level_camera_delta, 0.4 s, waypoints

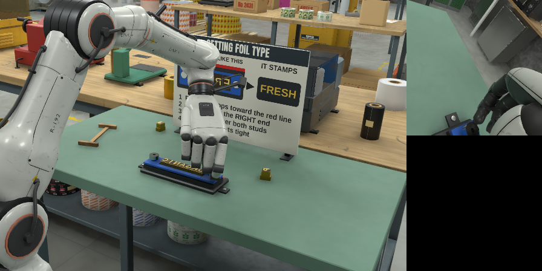R 39 517 1036, -2 100 1, 16 1 -99, 14, tips 24 41 154, 25 91 157, 9 62 104, -14 57 91, -30 56 83. Base. Camera 553, 2 37 93, 100 -4 0

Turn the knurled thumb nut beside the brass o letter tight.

R503498498500400499500t500500500i500499500m500500500r500500502l500500501 B500500500
